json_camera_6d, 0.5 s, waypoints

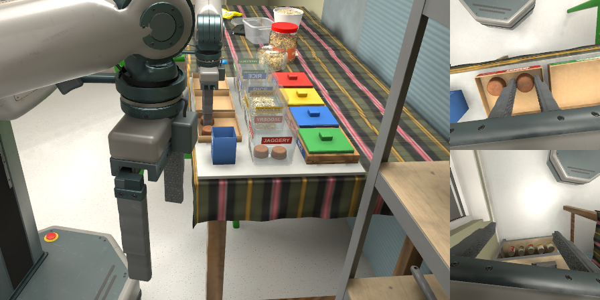R -82 96 529, -4 85 53, 17 -51 84, 128. L -51 -90 1230, -4 85 53, -10 -53 84, 40. Base. Camera 607, 4 -85 -52
{"right": {"position": [-0.082, 0.096, 0.529], "rotation": [-0.985, -0.125, 0.123, 0.170, -0.513, 0.842], "gripper": 0.128}, "left": {"position": [-0.051, -0.090, 1.230], "rotation": [-0.994, 0.020, -0.105, -0.100, -0.528, 0.844], "gripper": 0.040}, "base": [0.000, 0.000, 0.000]}

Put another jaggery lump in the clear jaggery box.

{"right": {"position": [-0.082, 0.095, 0.529], "rotation": [-0.985, -0.124, 0.123, 0.170, -0.512, 0.842], "gripper": 0.128}, "left": {"position": [0.000, -0.147, 1.147], "rotation": [-0.994, 0.022, -0.107, -0.102, -0.529, 0.842], "gripper": 0.037}, "base": [0.000, 0.000, 0.000]}
